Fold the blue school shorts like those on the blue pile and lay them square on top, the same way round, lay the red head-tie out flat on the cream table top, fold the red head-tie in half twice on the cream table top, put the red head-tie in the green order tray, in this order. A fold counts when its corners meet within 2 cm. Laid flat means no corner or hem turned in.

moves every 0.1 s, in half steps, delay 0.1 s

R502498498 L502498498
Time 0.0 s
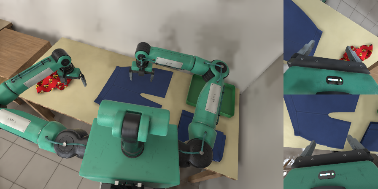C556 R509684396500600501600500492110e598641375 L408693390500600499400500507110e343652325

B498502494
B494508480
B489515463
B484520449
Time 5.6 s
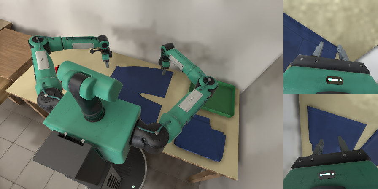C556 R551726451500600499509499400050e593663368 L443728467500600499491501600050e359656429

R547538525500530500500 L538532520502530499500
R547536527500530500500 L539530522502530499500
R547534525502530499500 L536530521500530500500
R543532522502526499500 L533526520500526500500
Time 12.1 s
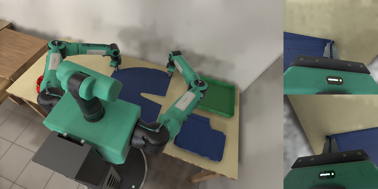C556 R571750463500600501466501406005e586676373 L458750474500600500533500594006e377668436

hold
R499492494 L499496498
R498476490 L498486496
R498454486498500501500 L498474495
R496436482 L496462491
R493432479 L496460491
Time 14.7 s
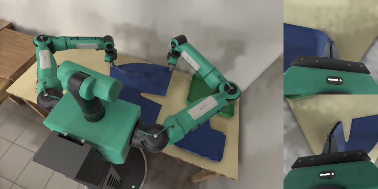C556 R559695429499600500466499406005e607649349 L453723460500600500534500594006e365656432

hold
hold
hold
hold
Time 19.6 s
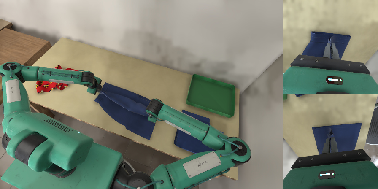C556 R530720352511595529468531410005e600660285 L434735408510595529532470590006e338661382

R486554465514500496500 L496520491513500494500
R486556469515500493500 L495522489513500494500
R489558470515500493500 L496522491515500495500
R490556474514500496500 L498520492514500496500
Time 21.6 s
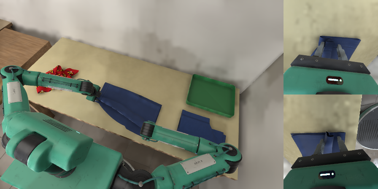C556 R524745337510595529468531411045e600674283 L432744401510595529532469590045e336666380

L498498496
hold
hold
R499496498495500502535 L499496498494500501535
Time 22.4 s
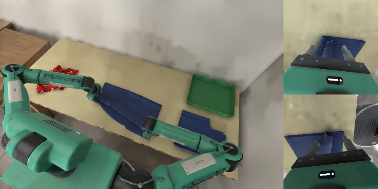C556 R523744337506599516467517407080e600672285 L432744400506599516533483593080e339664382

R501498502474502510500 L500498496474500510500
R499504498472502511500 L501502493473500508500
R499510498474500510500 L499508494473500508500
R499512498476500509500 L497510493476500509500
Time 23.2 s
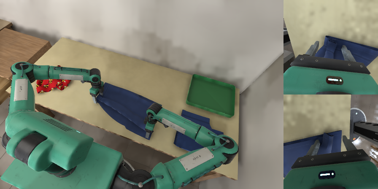C556 R524746337493598481466480408080e597672291 L432746399494598481533520592080e348665386

R489498472 L494496478
R489498470 L493498479
R489496470 L493498479
R487496471 L494496478
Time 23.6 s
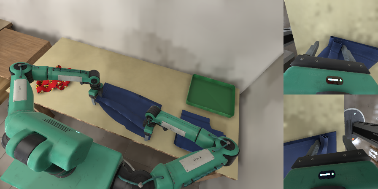C556 R521746332493598481467479408080e598672289 L430745394493598480533521592080e346666386

R488496473e500494500 L494494478
R490494474 L495494480
R491492476 L494494481
R491492476 L494492481
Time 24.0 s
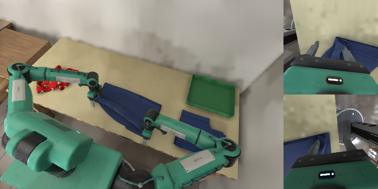C556 R519745326493598481467479408080e599671288 L429745390493598480533521592080e344665385

R490490478 L495490480e495492498
R490490478 L495490480e497492499
R494492481 L495490485e497494499
R495494485 L496492486
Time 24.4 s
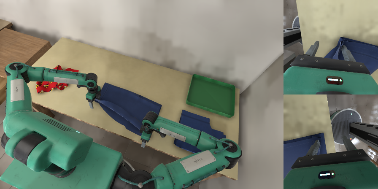C556 R517743322493598481467479408080e599671286 L428743386493598481533520592080e343664384

R496494491 L498494492
L498498495
R498498496
L499498498
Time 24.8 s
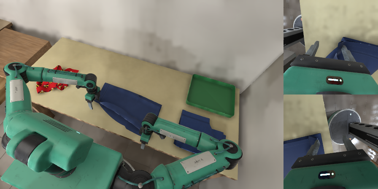C556 R516742319493598481467479408080e599671286 L427742384493598481533521592080e342664384

R499498498
L501498497
R500490500 L510500498
R502478499 L523504496
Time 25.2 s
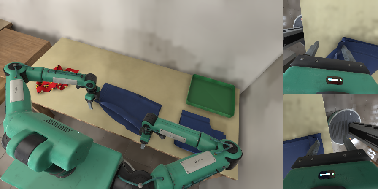C556 R516742319493598481467479408080e599671286 L428742384493598480533521592080e342664384

R505468502500498500500 L534506493
R508460503 L542506490
R511458504 L538506487
R513460505 L535504486
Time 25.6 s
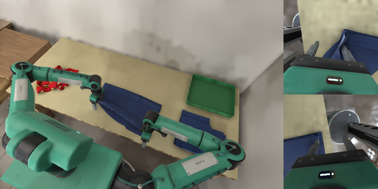C556 R518735320493598481467479408080e600668285 L436744383493598480533521592080e348665387

R519462509 L532500483
R525462511 L527498483
R529464511 L525500482e531498510
R534464511e506478480 L524500480
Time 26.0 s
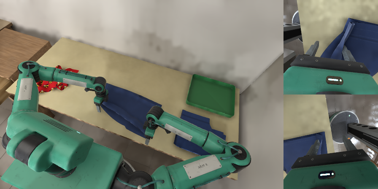C556 R522727322493598481467479408080e602664281 L442744380493598481533521592080e355666389

R536466512e503478479 L523498478
R534468513 L523500478
R534472513502500499500 L523500478
R536474512505500498500 L524498480
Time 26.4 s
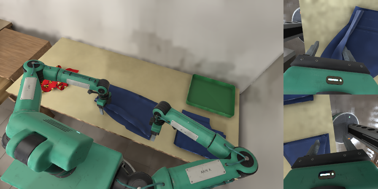C556 R529721325493598481467479408080e603660275 L447745376493598481533521592080e361666391

R535474510509500496500 L524498480
R535474510511500495500 L523498478
R538476511511500495500 L523498478
R538478511511500495500 L523498478
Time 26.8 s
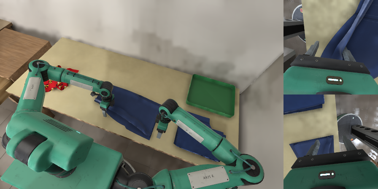C556 R538715328495599487467486407080e604658269 L453745371493598481533521592080e366667392

R540480510511500495500 L523498478
R540480510511500495500 L521500479
R535482508509500496500 L519500480
R532486507509500496500 L516498482
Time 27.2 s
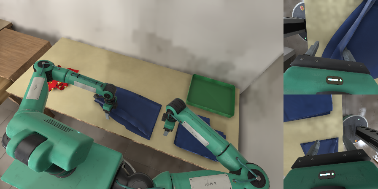C556 R546711330498600494467494406080e605657261 L458745367493598481533520592080e372668393

R524490504507500497500 L511498486
R517492503 L507498490
R507496501502500499500 L502498495
R500498500
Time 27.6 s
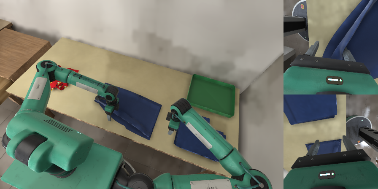C556 R553709332500600499467499406080e606657257 L461744364493598481533520592080e376668394

hold
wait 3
R496498500 L497500499
hold
hold
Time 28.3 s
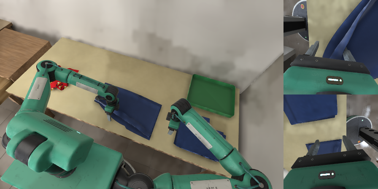C556 R553709332500600500467500406080e606657256 L461745364493598481533520592080e376669394

hold
L503500492
L509500485
L515498475499502498500
L521498469e528500503
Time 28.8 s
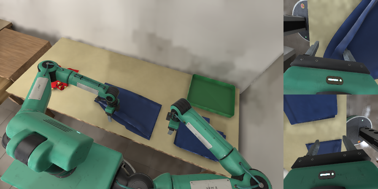C556 R552709332500600499467500406080e606657256 L462745362493598481533521592080e377669394

L522498466498500501500
L520498467
L520498467
L517498466
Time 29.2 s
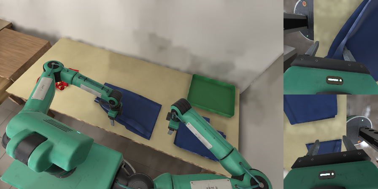C556 R553709332500600499467500406080e606657256 L467745355493598480533521592080e384669394

L516498464
L516496462
L513496466
L509496472
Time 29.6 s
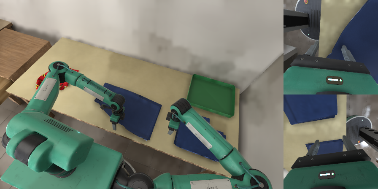C556 R552709332500600499467500406080e606657257 L471744348493598480533521592080e391671394

L507496477
L503498483
L501498493
hold
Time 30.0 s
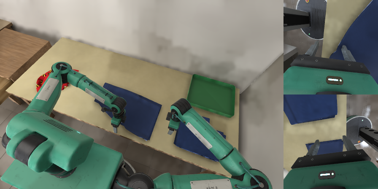C556 R552709332500600499467500406080e606657257 L473744344493598480533521592080e394671394

hold
hold
L492480506
L487458515e480468505
Re499496503 L477446526
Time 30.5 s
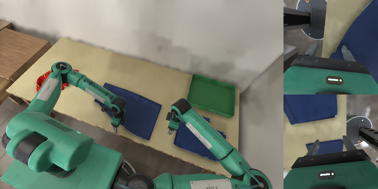C556 R553709332500600499467500406080e606657257 L473743344493598480533521592080e394670394

L470444536502500499500
L464458543504500498500
L459476545505500498500
L456486549505500498500
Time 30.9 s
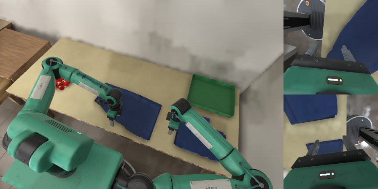C556 R552709332500600500467500406080e605657257 L467732352493598481533520592080e384662395

L454488549506500499500
L452488553508500498500
L448488555507500497500e437482487
L444490556505500498500
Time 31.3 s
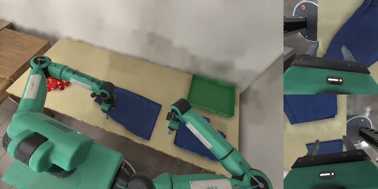C556 R552709332500600500467500406080e605657256 L457729363495599486534515593080e371660393

L443492559508500498500
L439494563508500498500
L437492564508500498500
L432494568507500497500
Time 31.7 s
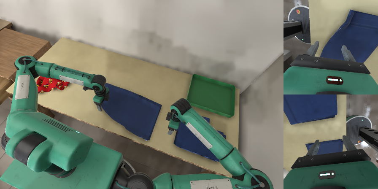C556 R552709332500600499467499406080e606656256 L445727376497600491534510593080e355658389

L430494569505500498500
L427496571506500499500e439496468
R499498498 L426496573508500498500e440494466
L430498569508498498500e448498469
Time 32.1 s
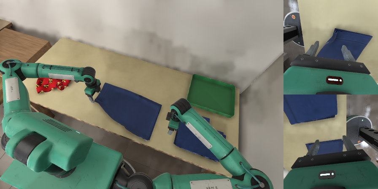C556 R552709332500600500467500406080e606656256 L432726390499600494534506594080e339657382

L435498560506498499500
L449498547504500500500
L465500534
L483498516502500499500
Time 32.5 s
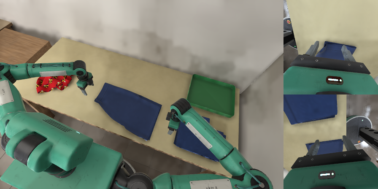C556 R552709332500600500467500406080e606656256 L417726405500600499534501594080e329657376

hold
L499498498
hold
hold
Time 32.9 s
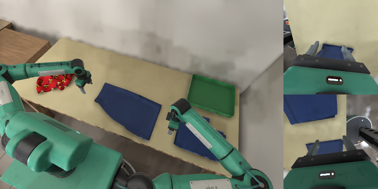C556 R552709332500600499467500406080e606656256 L415726407501600500534500594080e328658375

hold
L501498497
hold
L501498497
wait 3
B502503500
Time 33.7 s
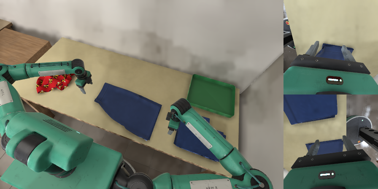C556 R552709332500600499467500406080e606656256 L415726407501600500534500594080e328658375

B510511500
B520522500
B529531500
B535538500
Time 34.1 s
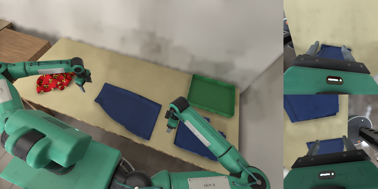C556 R551709334500600500467500406080e602656262 L414725410500600500534500594080e325658381

B538541499
B537540499
B533535500
B525527500
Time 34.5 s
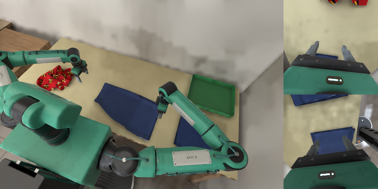C556 R539709358500600499466499406080e592656282 L402727434501600500534500594080e315658401

B515516500
L503494492
hold
hold
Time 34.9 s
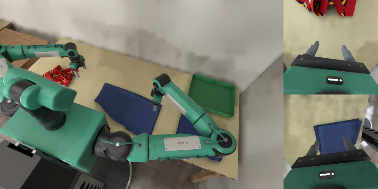C556 R533709368501600499467499406080e587656291 L396727443501600499534500594080e309657410

hold
R497500503500500500500
hold
hold
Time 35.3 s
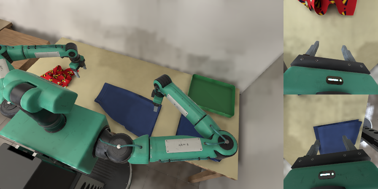C556 R534709367500600500466500406080e587656291 L397726443501600500534500594080e310658410

hold
R499498498
hold
R494500501500498500493 L502500499500502500493
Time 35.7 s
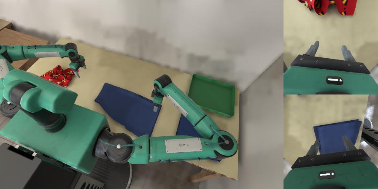C556 R534709367500600500466500406080e587656291 L397726443501600500534500594080e310658410

R480502505500492500500 L508498498500508500500
R463504510500484500493 L515498500500514500500
R444506517500476500493 L521500502500520500493
R432510520500472500493 L527500501500526500500
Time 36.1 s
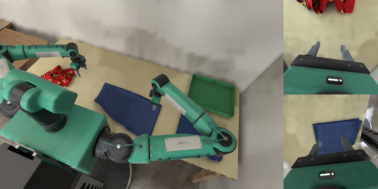C556 R531709368500600500470500404069e587656296 L398726443501600500538500593073e311658411

R429512522500470500493 L529500500502528499493
R429512522501470502493e480492582 L529500500502528499500
R430510521501472502493e479492578 L529502500500528500493
R430512521500470500493 L530502497500528500500
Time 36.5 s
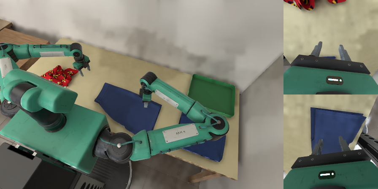C556 R515712373500600499494499400055e584655312 L405727443501600500557500582059e316658415

R433514522500470500493 L531502497500528500493
R433514522501470502493 L530502497500526500500
R434514519501470502495 L530504497502526499496
R434514519503470501500 L530504497502528499500e529498515
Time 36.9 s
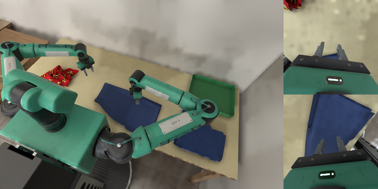C556 R500715379500600499517499401041e578656329 L412728443500600499573500569045e322658418

R435514521503470501500 L529502496500528500500e533496515
R435516521500472500500 L529502496500526500500
R436518518500472500500e454508567 L529504496502526499500
R437516520501470502500 L531504495502528499500e530502513
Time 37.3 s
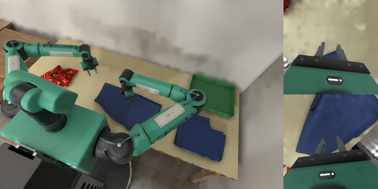C556 R488719383500600500536500407040e570658345 L417729443500600500584500554041e328658421

R438518518501470502500e453510557 L529506491500528500500
R438518519500470500500 L529506491500528500500e529512511
R439514521502470499500e448508555 L530502493502526499500
R438520518500472500500e450514549 L529508491500526500500
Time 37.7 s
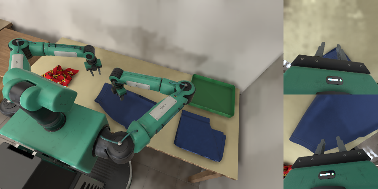C556 R472723388500600500558500419040e559660358 L425730442500600500594500533041e334658424

R438516519501472502500e447506547 L532502492500528500500
R440522519501472502500 L528508489500528500500
R441518520501474502500 L531506490502530499500
R442520518500476500500 L530508488502530499500
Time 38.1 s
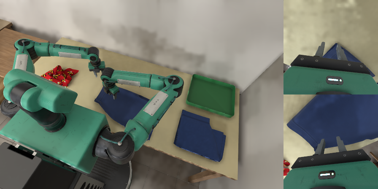C556 R459727393500600500574500433040e547662368 L431732441500600500599500512041e340659426

R442522518502476499500 L530510488500530500500
R442524518503476501500 L530510488500530500500
R444524517501476502500 L532510488500528500500
R448522515501476502500 L532510488500528500500
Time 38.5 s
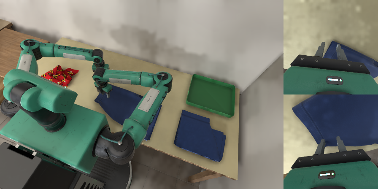C556 R446733398501600500585500448040e535665376 L437734439500600500599500489041e346661428

R454520515500478500500 L526510490502526499500
R461518511500482500500 L522508490502522499500
R473512508501488502500 L516506492500514500500
R482508504501492502500 L513504494500510500500
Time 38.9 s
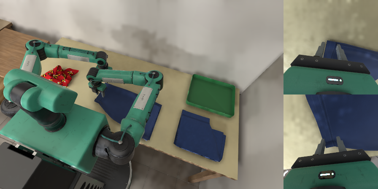C556 R436738401501600499593499463040e524669381 L443737437500600500595500470041e352663429

hold
hold
hold
hold
